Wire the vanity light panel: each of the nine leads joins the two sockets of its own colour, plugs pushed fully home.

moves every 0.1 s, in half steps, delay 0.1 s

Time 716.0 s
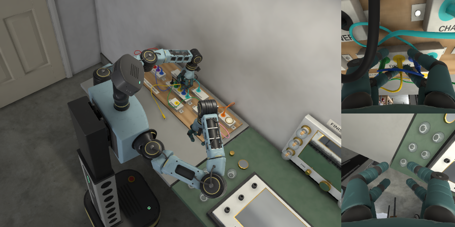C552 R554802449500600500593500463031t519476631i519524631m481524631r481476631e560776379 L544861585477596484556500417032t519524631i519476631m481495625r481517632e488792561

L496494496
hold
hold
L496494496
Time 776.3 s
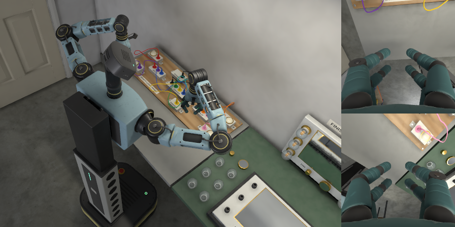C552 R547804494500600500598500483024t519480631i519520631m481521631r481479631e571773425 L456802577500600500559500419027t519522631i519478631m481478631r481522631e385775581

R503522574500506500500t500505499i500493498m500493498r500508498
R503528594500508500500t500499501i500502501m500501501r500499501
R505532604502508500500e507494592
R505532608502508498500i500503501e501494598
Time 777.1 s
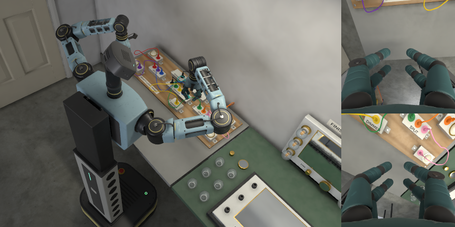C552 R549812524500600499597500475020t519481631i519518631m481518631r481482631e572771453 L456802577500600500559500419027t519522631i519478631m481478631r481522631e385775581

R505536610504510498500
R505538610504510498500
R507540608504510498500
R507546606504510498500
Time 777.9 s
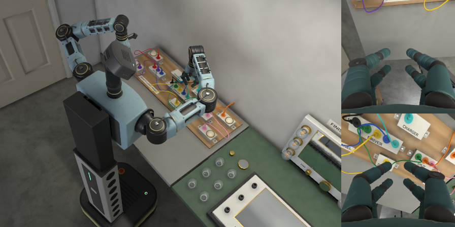C552 R551827562499600500593500462020t519481631i519518631m481518631r481481631e559777485 L456802577500600500559500419027t519522631i519478631m481478631r481522631e385775581

R507592544504510498500e460538542
R504586526
R502574512
R502554502
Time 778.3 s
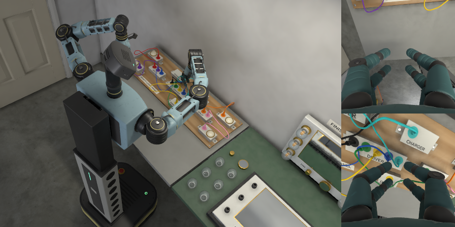C552 R552844571500600500590500456020t519481631i519518631m481518631r481481631e551785494 L456802577500600500559500419027t519522631i519478631m481478631r481522631e385775581

R500536498
hold
hold
hold
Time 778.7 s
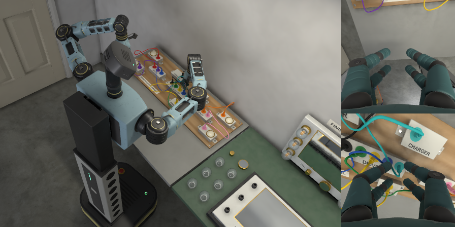C552 R552850572500600501590500456020t519481631i519518631m481518631r481481631e551787495 L456802577500600500559500419027t519522631i519478631m481478631r481522631e385775581

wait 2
R502500496
R504500496
hold
R502498496
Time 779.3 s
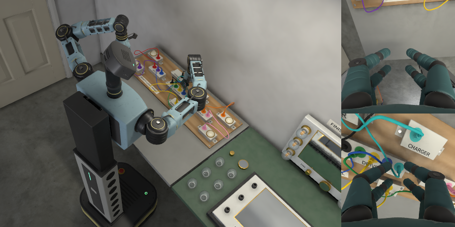C552 R553851572500600501590500456020t519481631i519518631m481518631r481481631e551787494 L456802577500600500559500419027t519522631i519478631m481478631r481522631e385775581

hold
hold
R502508498
R502518498
R504528500
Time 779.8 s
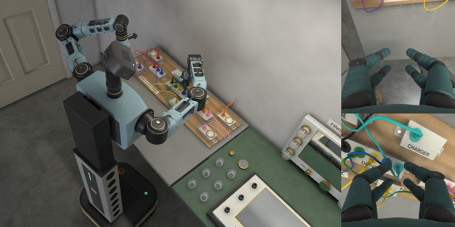C552 R553852572500600501590500456020t519481631i519518631m481518631r481481631e550788495 L456802577500600500559500419027t519522631i519478631m481478631r481522631e385775581

R504532500
R502534500
R500534498
R500530496
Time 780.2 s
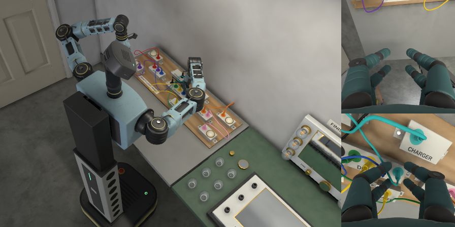C552 R554857572500600501590500456020t519482631i519518631m481518631r481481631e549791496 L456802577500600500559500419027t519522631i519478631m481478631r481522631e385775581

R500524496
R500516496
hold
hold
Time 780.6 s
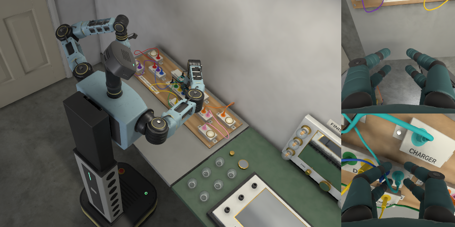C552 R554861572500600501590500456020t519482631i519518631m481518631r481481631e548793496 L456802577500600500559500419027t519522631i519478631m481478631r481522631e385775581

hold
Rt500499500
Rm500492500r500508500
Rm500482493r500518493
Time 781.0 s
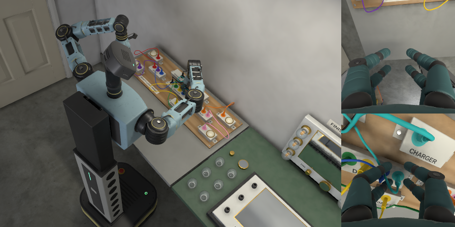C552 R554861572500600501590500456020t519482631i519518631m481518631r481482631e548793496 L456802577500600500559500419027t519522631i519478631m481478631r481522631e385775581

Rm500482493r500518493
Rm500483492r500517492
Rm500483492r500517492
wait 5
R500496496
R500494496
hold
R500492496
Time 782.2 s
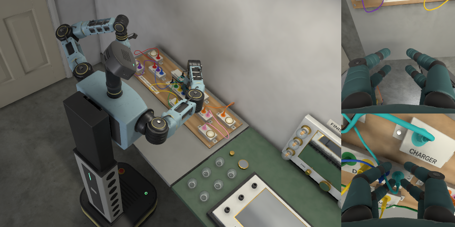C552 R554861572500600501590500456020t519481631i519518631m481511630r481488630e548793496 L456802577500600500559500419027t519522631i519478631m481478631r481522631e385775581

hold
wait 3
R500496496t500497500i500503500m500512501r500490501
R502498496500500500500m500514501r500488501
Rm500515501r500487501
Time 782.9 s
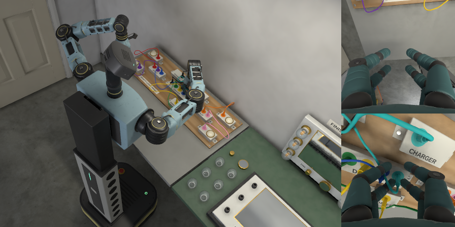C552 R554861572501600502590500456021t519481631i519519631m481512630r481487630e549792496 L456802577500600500559500419027t519522631i519478631m481478631r481522631e384775581

R500500494t500498501m500507501r500494501
R500490494m500499500r500499500
R500474494m500497500r500502500
R500446494
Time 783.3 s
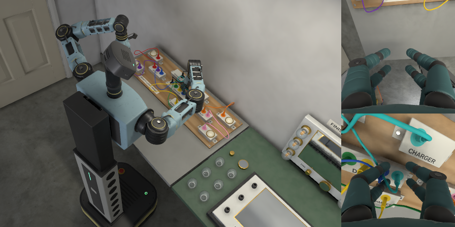C552 R554860572500600502590500456026t519478631i519521631m481524631r481476631e549792495 L456802577500600500559500419027t519522631i519478631m481478631r481522631e385775581

R498420490r500502500
R498398476e530448476
R498390458500498500500t500501500e542440462 Le502498500
R495394434
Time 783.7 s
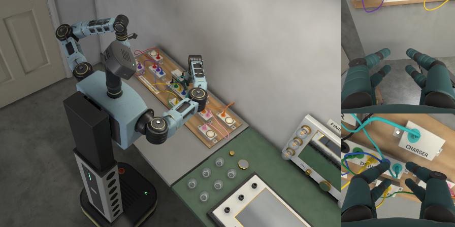C552 R554848571501600502590500456027t519478632i519521631m481521631r481478631e552787493 L456802577500600500559500419027t519522631i519478631m481478631r481522631e385775581

R495404414498496500500
R493420396498496502500
R493434386498494502500
R493444378498494502500
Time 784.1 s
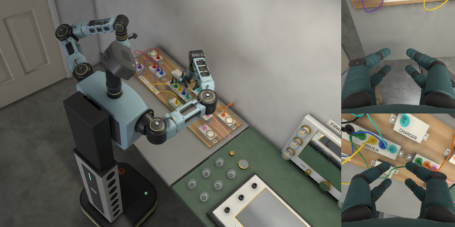C552 R553830556501600502591500458026t519479632i519521631m481521631r481479631e565777477 L456802577500600500559500419027t519522631i519478631m481478631r481522631e384774581

R493452374
R493456374496496502500e533480398
R491458374496494502500
R491458374496494502500
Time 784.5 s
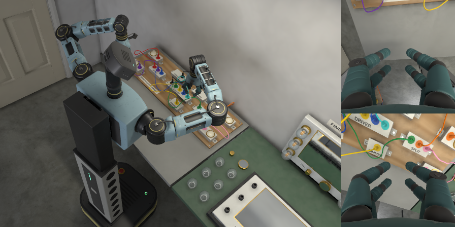C552 R552822535501600503592500461026t519479632i519521631m481521631r481479631e572773458 L456802577500600500559500419027t519522631i519478631m481478631r481522631e384774581

R491458374496494502500
R491458372496496502500
R491458374496496502500
R491458374496494502500
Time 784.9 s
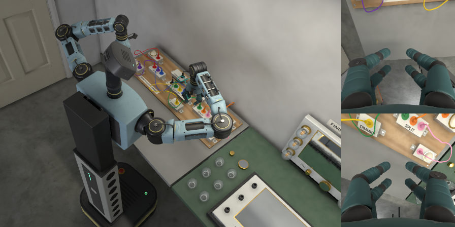C552 R550815517501600502593500464026t519479632i519521631m481521631r481479631e573773444 L456802577500600500559500419027t519522631i519478631m481478631r481522631e384774581

R491458376
R493460380496494500500
R493464388
R493468406498496502500
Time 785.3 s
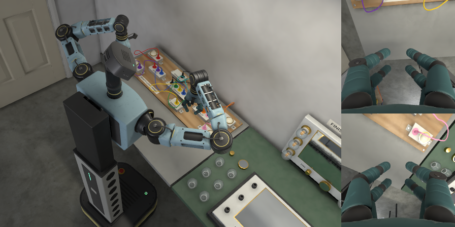C552 R549808496500600502594500467026t519479632i519521631m481521631r481479631e571774425 L456802577500600500559500419027t519522631i519478631m481478631r481522631e384774581

R493474424498496502500
R495482446
R496488464
hold
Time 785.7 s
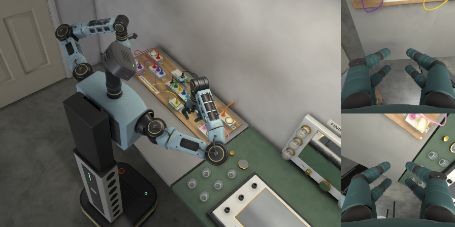C552 R548804482500600501595500469026t519479632i519521631m481521631r481479631e566776412 L456802577500600500559500419027t519522631i519478631m481478631r481522631e385774581

hold
hold
hold
hold
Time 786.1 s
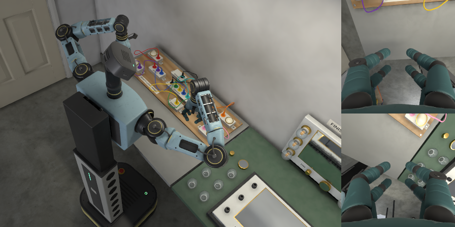C552 R548803480500600501595500469026t519479632i519521631m481521631r481479631e565776410 L456802577500600500559500419027t519522631i519478631m481478631r481522631e385774581

hold
R498500498
hold
hold
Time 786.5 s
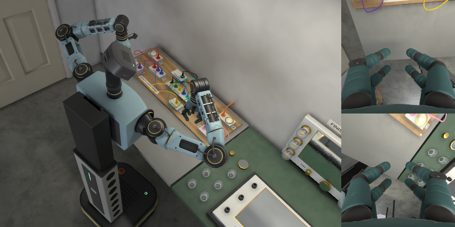C552 R548803480500600500595500469026t519479632i519521631m481521631r481479631e565776411 L456802577500600500559500419027t519522631i519478631m481478631r481522631e385774581

hold
hold
hold
hold
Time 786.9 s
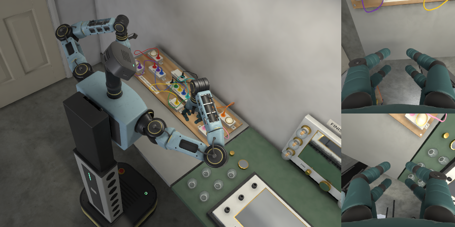C552 R548803480500600500595500469026t519479632i519521631m481521631r481479631e565776410 L456802577500600500559500419027t519522631i519478631m481478631r481522631e385774581

done
